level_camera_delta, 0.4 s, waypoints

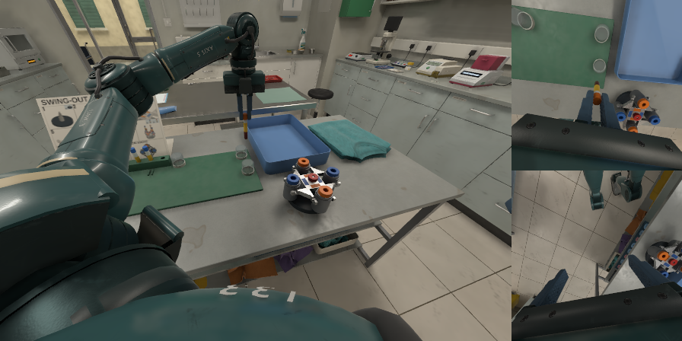R 351 155 86, 0 100 0, -82 0 57, 110. L -34 221 521, -1 100 0, 99 1 14, 14. Base. Head 35 41. Camera 487, 0 66 76, 100 0 0

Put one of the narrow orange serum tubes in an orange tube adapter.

R500500500 L645507472499500499486 B500500500 E500500
